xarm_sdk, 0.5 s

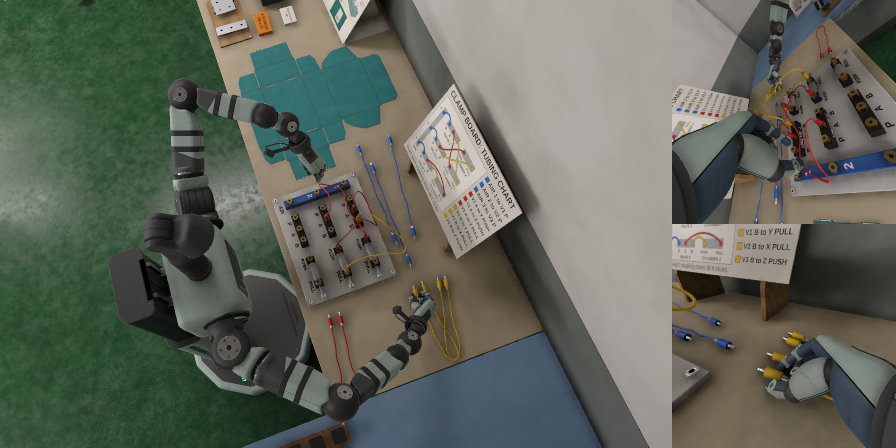R 609 -195 811, -2 71 -70, 100 3 1, 8, tips 14 25 105, 13 54 106, 5 37 62, -8 34 55. L 421 227 988, -1 0 -100, -45 89 0, 13, tips 12 -22 104, 13 -57 106, 6 -37 62, -8 -34 55. Base. Camera 317 -449 2408, 8 33 -94, 94 -33 -4
right.set_servo_cartesian([609.2, -194.6, 811.0, 179.3, -45.4, 92.5])
right.set_gripper_position(85)
right.move_thumb(13.9, 24.8, 104.7)
right.move_index(13.2, 54.3, 106.1)
right.move_middle(5.0, 36.7, 62.4)
right.move_ring(-8.2, 33.8, 55.3)
left.set_servo_cartesian([420.7, 227.5, 987.5, 179.8, -0.4, -153.0])
left.set_gripper_position(132)
left.move_thumb(12.2, -21.9, 104.5)
left.move_index(12.8, -57.3, 105.6)
left.move_middle(5.5, -36.7, 62.3)
left.move_ring(-8.1, -33.6, 55.5)
base.move(0.0, 0.0, 0.0)

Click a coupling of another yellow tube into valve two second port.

right.set_servo_cartesian([607.4, -194.8, 806.3, 180.1, -45.2, 91.9])
right.set_gripper_position(0)
right.move_thumb(12.8, 33.1, 103.1)
right.move_index(14.4, 41.1, 103.9)
right.move_middle(4.9, 36.7, 61.5)
right.move_ring(-8.2, 33.8, 55.4)
left.set_servo_cartesian([421.1, 227.4, 987.4, 179.8, -0.4, -153.0])
left.set_gripper_position(133)
left.move_thumb(12.1, -21.8, 104.4)
left.move_index(12.6, -57.8, 105.5)
left.move_middle(5.5, -36.7, 62.4)
left.move_ring(-8.2, -33.5, 54.8)
base.move(0.2, 0.0, 0.0)
